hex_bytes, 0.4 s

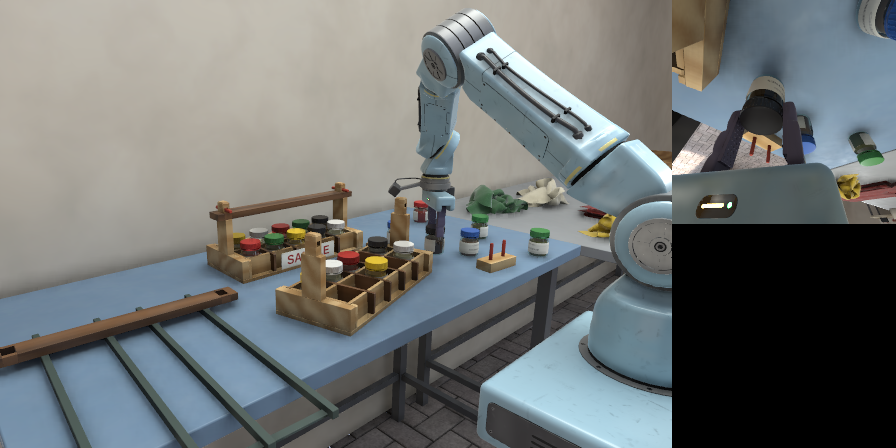R 226 302 1098, -1 100 0, -15 -1 99, 44. Base. Camera 383, 0 26 97, 100 0 0

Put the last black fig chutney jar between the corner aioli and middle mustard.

81B80D2EB7FE80081C84D800800800
